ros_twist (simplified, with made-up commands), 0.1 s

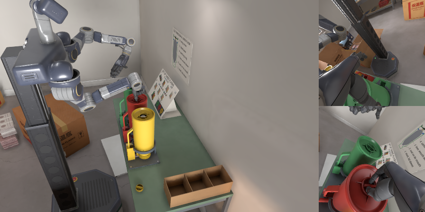R 459 105 983, 2 3 -100, 40 92 4, 2, tips 15 35 124, 16 60 125, 6 44 71, -10 41 63, -22 39 57. L 402 376 1049, -4 7 -100, 77 64 1, 96, tips 15 36 106, 21 -130 107, 4 -131 108, -13 -131 105, -31 -125 84. Base. Camera 177 -1103 1779, 28 77 -57, 94 -33 2

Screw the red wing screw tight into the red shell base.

right_twist: {linear: {x: 0.010, y: 0.002, z: 0.055}, angular: {x: -0.03, y: 0.01, z: 0.09}}
right_gripper: {position: 0.006}
right_thumb: {thumb_x: -0.005, thumb_y: -0.011, thumb_z: 0.001}
right_index: {index_x: -0.005, index_y: 0.011, index_z: 0.000}
right_middle: {middle_x: 0.002, middle_y: -0.001, middle_z: 0.014}
right_ring: {ring_x: 0.000, ring_y: 0.000, ring_z: 0.000}
right_little: {little_x: 0.000, little_y: 0.000, little_z: 0.000}
left_twist: {linear: {x: 0.000, y: 0.000, z: 0.000}, angular: {x: 0.00, y: 0.00, z: 0.00}}
left_gripper: {position: 0.096}
left_thumb: {thumb_x: 0.000, thumb_y: 0.000, thumb_z: 0.000}
left_index: {index_x: 0.000, index_y: 0.000, index_z: 0.000}
left_middle: {middle_x: 0.000, middle_y: 0.000, middle_z: 0.000}
left_ring: {ring_x: 0.000, ring_y: 0.000, ring_z: 0.000}
left_little: {little_x: 0.000, little_y: 0.000, little_z: 0.000}
cmd_vel: {linear: {x: 0.000, y: 0.000}, angular: {z: 0.00}}
